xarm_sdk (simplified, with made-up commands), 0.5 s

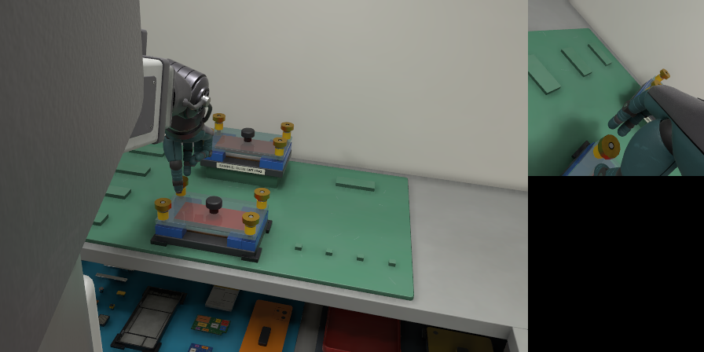R 619 -141 88, 0 -1 -100, 100 -2 0, 44, tips 15 18 122, 24 77 123, 7 77 123, -9 32 78, -18 32 70. Base. Camera -204 -227 536, 88 -7 -47, -5 -100 5
arm.set_servo_cartesian([618.5, -141.2, 87.6, -179.8, 0.4, 88.6])
arm.set_gripper_position(404)
arm.move_thumb(15.0, 17.7, 121.8)
arm.move_index(24.0, 77.0, 123.1)
arm.move_middle(6.5, 77.0, 122.6)
arm.move_ring(-9.1, 31.8, 78.2)
arm.move_little(-18.0, 32.1, 69.8)
base.move(0.0, 0.0, 0.0)

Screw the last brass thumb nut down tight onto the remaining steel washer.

arm.set_servo_cartesian([617.8, -140.8, 84.1, -180.0, -0.3, 88.6])
arm.set_gripper_position(254)
arm.move_thumb(15.1, 25.3, 121.9)
arm.move_index(24.0, 65.1, 123.1)
arm.move_middle(6.5, 69.6, 122.6)
arm.move_ring(-9.2, 31.5, 76.9)
arm.move_little(-17.8, 32.3, 70.2)
base.move(-0.1, 0.0, 0.0)
